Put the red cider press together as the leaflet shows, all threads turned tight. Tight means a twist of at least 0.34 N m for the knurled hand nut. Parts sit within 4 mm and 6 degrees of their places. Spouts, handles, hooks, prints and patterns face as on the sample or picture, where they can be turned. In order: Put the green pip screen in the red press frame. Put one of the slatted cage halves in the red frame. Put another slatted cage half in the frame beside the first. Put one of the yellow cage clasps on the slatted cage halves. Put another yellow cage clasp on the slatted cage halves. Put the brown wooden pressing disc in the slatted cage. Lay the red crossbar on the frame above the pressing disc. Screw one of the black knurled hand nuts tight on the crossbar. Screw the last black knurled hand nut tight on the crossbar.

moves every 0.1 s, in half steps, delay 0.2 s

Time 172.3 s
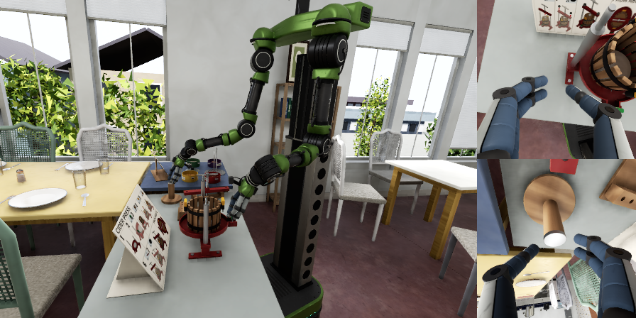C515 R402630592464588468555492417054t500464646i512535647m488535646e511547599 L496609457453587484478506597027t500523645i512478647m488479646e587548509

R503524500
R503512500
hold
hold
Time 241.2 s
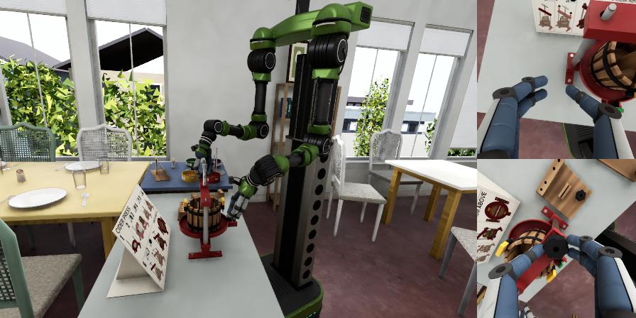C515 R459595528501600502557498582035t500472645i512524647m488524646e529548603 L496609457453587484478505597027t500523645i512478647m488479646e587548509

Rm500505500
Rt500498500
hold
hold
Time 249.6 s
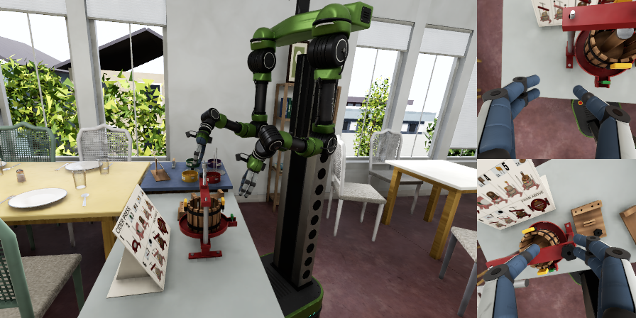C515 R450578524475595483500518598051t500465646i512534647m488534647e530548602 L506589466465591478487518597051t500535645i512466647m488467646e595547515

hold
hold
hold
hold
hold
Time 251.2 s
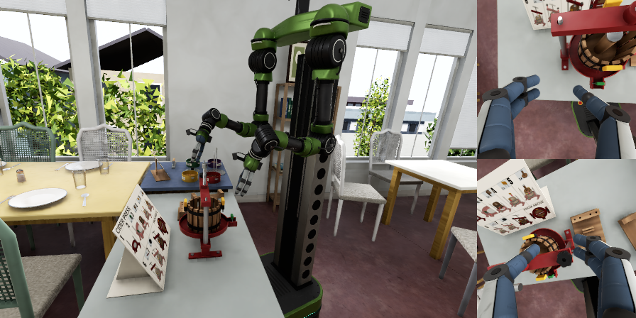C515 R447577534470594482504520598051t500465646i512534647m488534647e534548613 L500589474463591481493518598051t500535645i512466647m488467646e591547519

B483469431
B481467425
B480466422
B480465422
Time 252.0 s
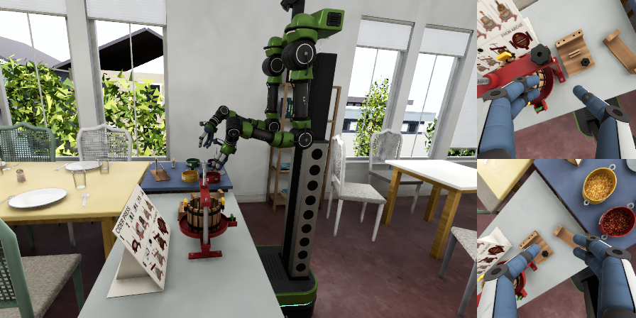C515 R450577620465594496543520588051t500465646i512534647m488534647e563548655 L474589543459591497534518592051t500535645i512466647m488467646e575547547

R501498496500500500500 B487477449
B490482459
R501498496 B494488471
B497493484
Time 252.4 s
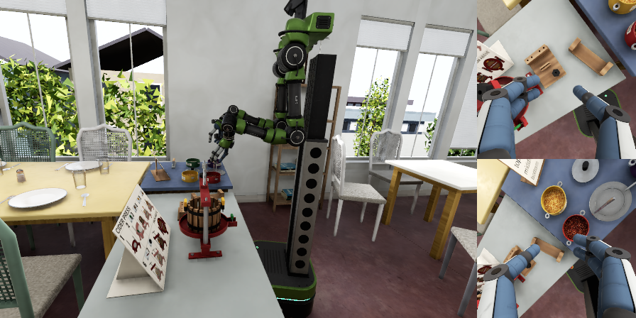C515 R462577653465594501558521579051t500465645i512534647m488534647e577548667 L473589573459591504549518585051t500535645i512466647m488467646e572547558

hold
hold
hold
hold
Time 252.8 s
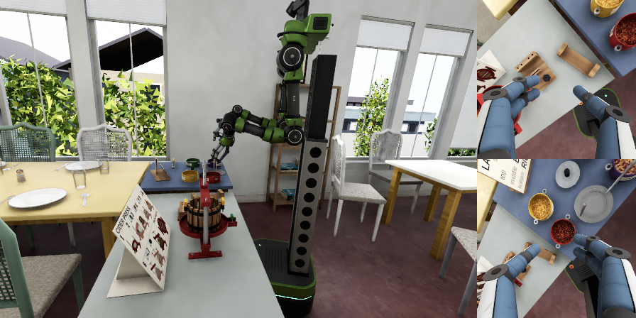C515 R465577661465594503561521577051t500465645i512534647m488534647e579548669 L473589580459591506552518583051t500535645i512466647m488467646e572547560

hold
hold
L498512496506488499500
L493530489513474500500
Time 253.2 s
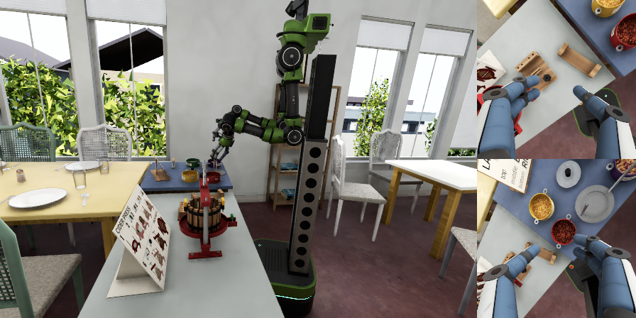C515 R465577660465594503561520577051t500465645i512534647m488534647e579548669 L472589580459591506552518583051t500535645i512466647m488467646e572547560

L486556479521454499500
L482576471528436499500
L479590466532424497500
L480596464535418497500
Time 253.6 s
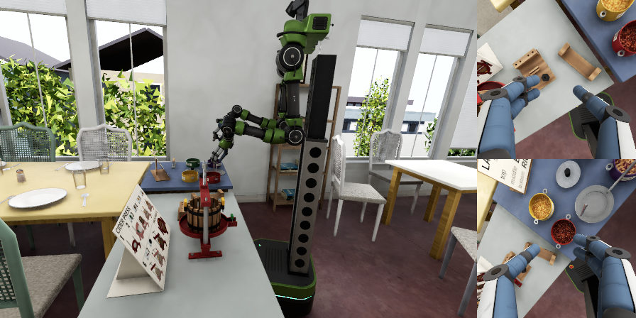C515 R465577660465594503561520577051t500465645i512534647m488534647e579548669 L471593579459591506543513589051t500535645i512466647m488467646e573547561

L478598463536416493500
L477600462534414489500
L474600462532414485500
L475598463529414479500
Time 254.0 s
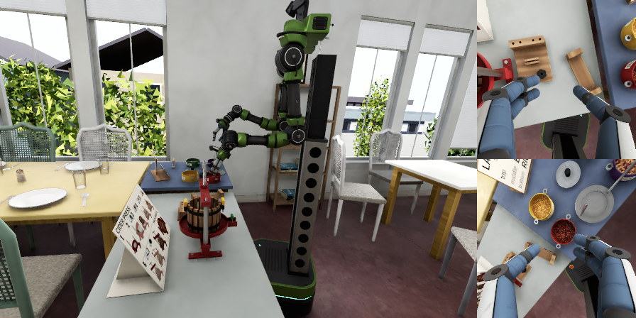C515 R465577660465594503561520577051t500465645i512534647m488534647e579548669 L467608573458591506502495600051t500535645i512466647m488467646e575546562

L474594465524414473500
L476592466520416468500
L475588468515418461500
L475584470512420459500
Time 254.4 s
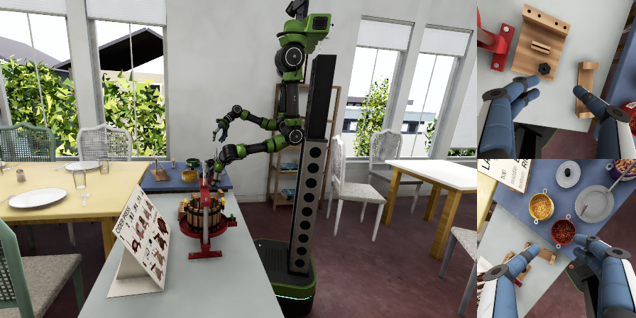C515 R465577660465594503561520577051t500465645i512534647m488534647e579548669 L463624567467594503455481587051t500535645i512466647m488467646e571547562

L475578473506428459500
L479572478503440464500
L487560485501456473500
L493546492499472482500
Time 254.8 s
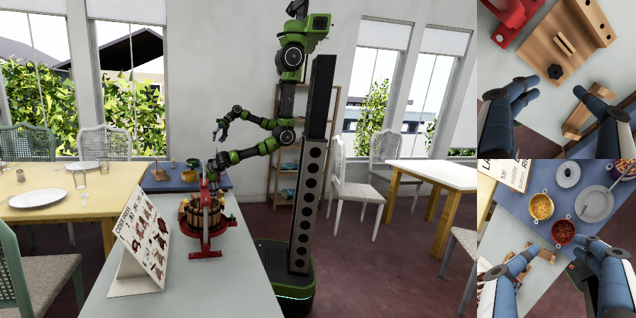C515 R465577660465594503561520577051t500465645i512534647m488534647e579548669 L460638562488599500419490558051t500535645i512466647m488467646e558548560

L498528496
hold
hold
L503500500
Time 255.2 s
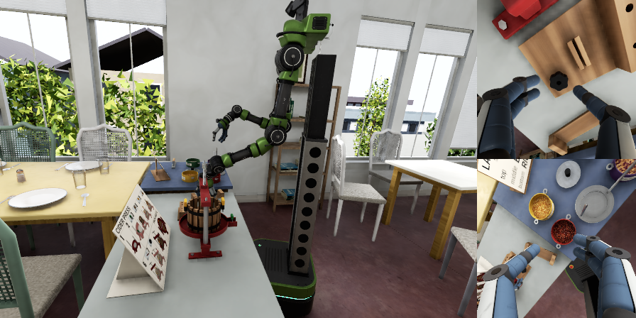C515 R465577660465594503561520577051t500465646i512534647m488534647e579548669 L458647560501600499409501541051t500535645i512466647m488467646e548548560

hold
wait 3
L500500500
hold
hold
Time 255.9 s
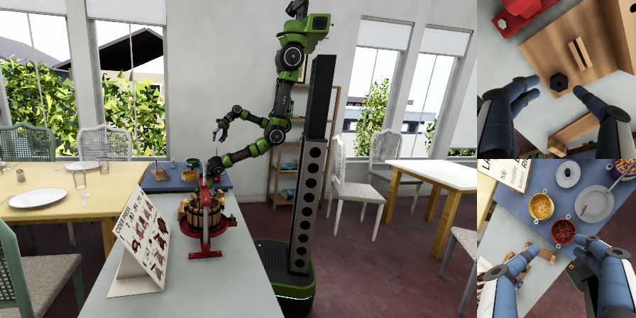C515 R465577660465594503561520577051t500465645i512534647m488534647e579548669 L458647560501600499408502540051t500535645i512466647m488467646e548548560

hold
L501510506
L501522511500502500500
L500536513
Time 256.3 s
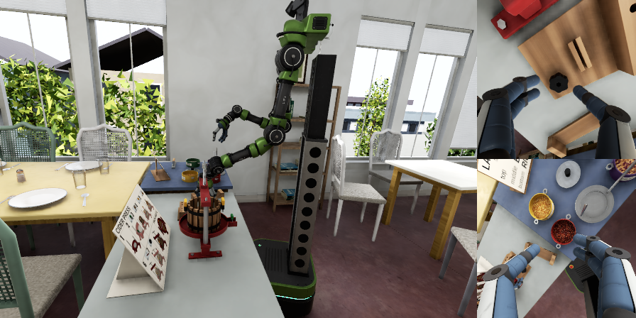C515 R465577660465594503561520577051t500465645i512534647m488534647e579548669 L458648560501600499408502540051t500535645i512466647m488467646e547548559

L501544511
L499542507
L502534504
L502520501
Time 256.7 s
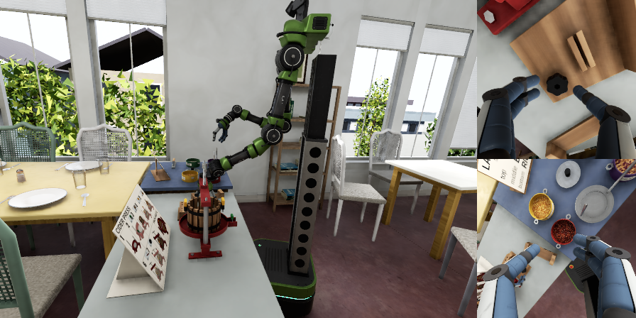C515 R465577660465594503561520577051t500465645i512534647m488534647e579548669 L457653562502600499409502541051t500535645i512466647m488467646e544547559

hold
hold
hold
hold
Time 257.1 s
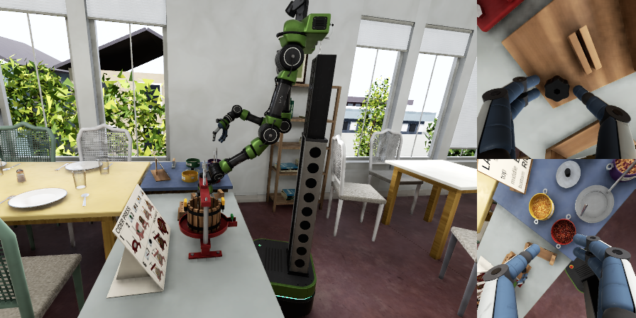C515 R465577660465594503561520577051t500465645i512534647m488534647e579548669 L458657562502600499409502541051t500535645i512466647m488467646e540546559

Lt500496500i500505500m500504500
hold
Lt500496500i500505500m500504500
Lt500496500i500505500m500504500
Lt500496500i500505500m500504500
Lt500496500i500505500m500504500
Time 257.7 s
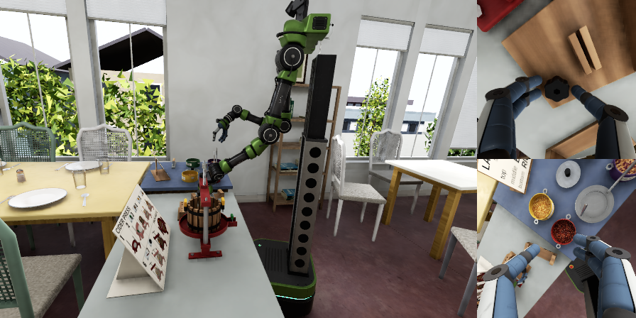C515 R465577660465594503561520577051t500465645i512534647m488534647e579548669 L457657562502600499409502541044t500531645i512470647m488470646e540546559

Lt500496500i500505500m500504500
Lt500496500i500505500m500504500
Lt500501500i500502500m500504500
Li500500499m500504500
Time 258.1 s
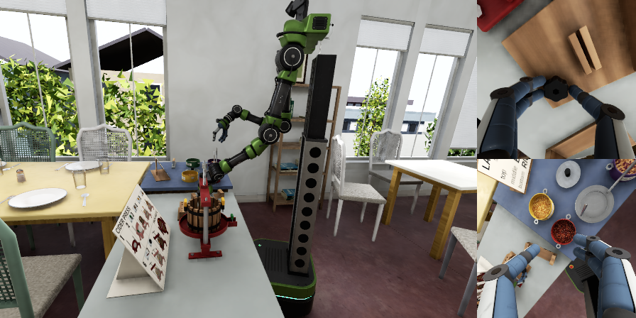C515 R465577660465594503561520577051t500465645i512534647m488534647e579548669 L457657562502600499409502541035t500527645i512476647m488475646e540546559

Lt500488497i500510497m500508498
Lt500474490i500519493m500516494
Lt500471488i500521492m500518493
Lt500477491i500519494m500517494
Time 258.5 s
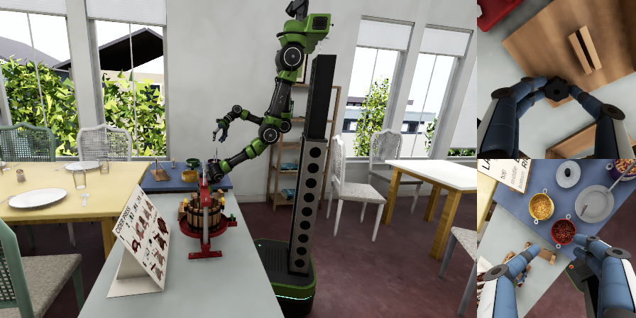C515 R465577660465594503561520577051t500465645i512534647m488534647e579548669 L457657562502600499409502541032t500526645i512478646m488477646e540546559

L502492501m500518494
L502484501i500520493
L502472501
L503464500
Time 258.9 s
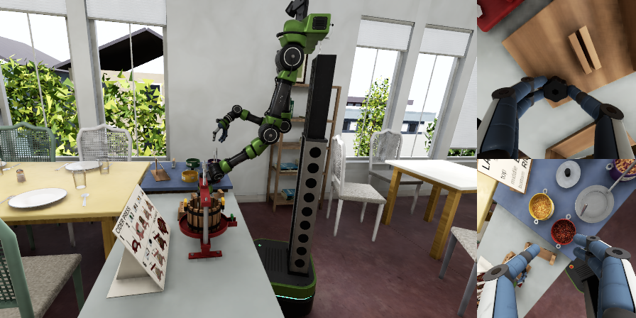C515 R465577660465594503561520577051t500465645i512534647m488534647e579548669 L457657562502600499409502541029t500524644i512478646m488477646e540546559

L503464500
hold
hold
hold
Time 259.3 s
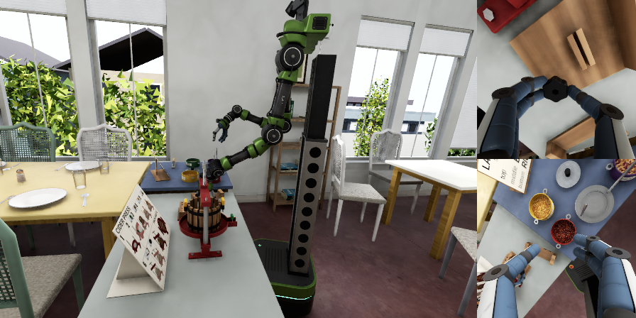C515 R465577660465594503561520577051t500465645i512534647m488534647e579548669 L457652562501600499409502541029t500524644i512478646m488477646e544547560

hold
hold
L517486485499498507500
L533474470499494514500
L556454445497490523500
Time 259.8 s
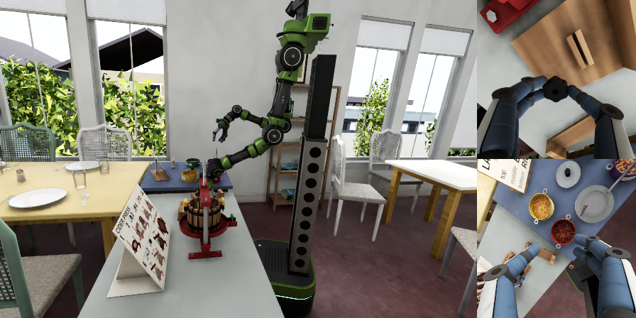C515 R465577660465594503561520577051t500465645i512534647m488534647e579548669 L458651562501600499409501541029t500524644i512478646m488477646e546547560

L570440426498486529500
L575428406498484529500t500477491i500522492m500520493
L569422394499484527500t500474489i500524490m500522491
L560420387502486520500t500471487i500527489m500525490
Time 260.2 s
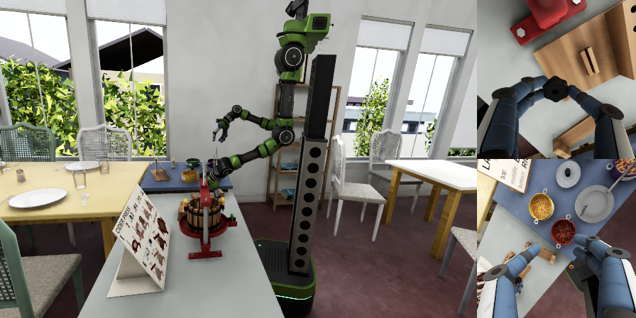C515 R465577660465594503561520577051t500465645i512534647m488534647e580548669 L465644553490599498407491536029t500524644i512478646m488477646e559548561

L551418382505486514500t500469486i500528488m500526489
L547414384504486508500
L544410388505484504500i500527489
L542402391503480502500
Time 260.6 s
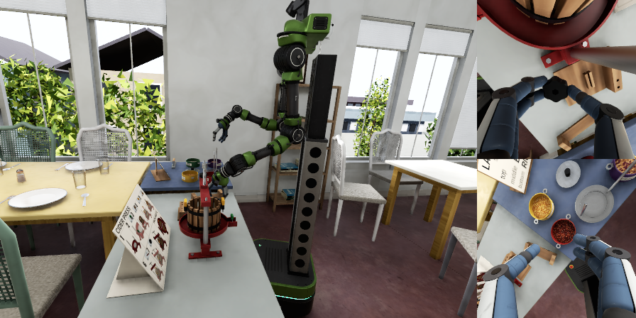C515 R465577660465594503561520577051t500465645i512534647m488534647e579548669 L474631535479598499406480528029t500524644i512478646m488477646e572547568

L539398394502476501500
L537398394500470500500
L532404391498466499500
L525414380498462496500
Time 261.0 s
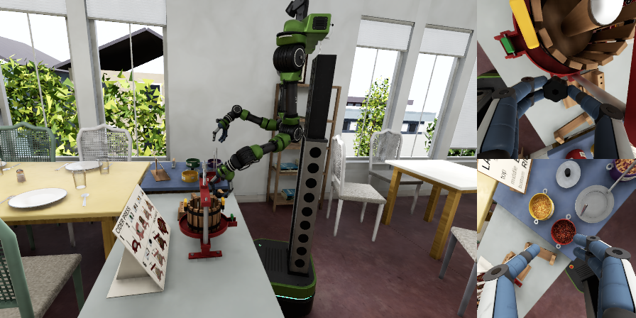C515 R465577660465594503561520577051t500465645i512534647m488534647e579548669 L481614516477597498404478515029t500524644i512478646m488477646e571546574

L518426372499460494500
L511436365503460492500
L507442361507462491500
L493444363511464486500
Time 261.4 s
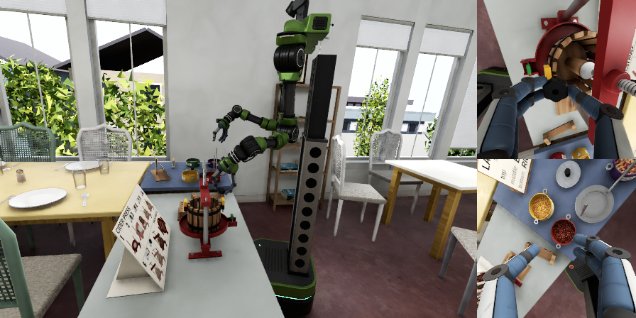C515 R465577660465594503561520577051t500465645i512534647m488534647e579548669 L484603499479598494402479497029t500524644i512478646m488477646e567547572

L476444365512466481500
L453446375512468479500
L434452386510472475500
L430468410507478478500
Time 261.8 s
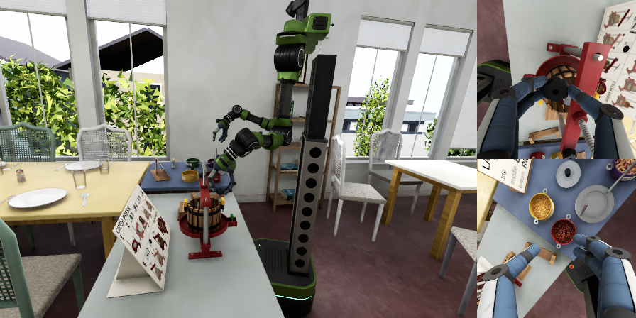C515 R465577660465594503561520577051t500465645i512534647m488534647e579548669 L482593475490599497404489475029t500524644i512478646m488477646e552548553

L439486435505484481500
L461502462
L481508482
hold
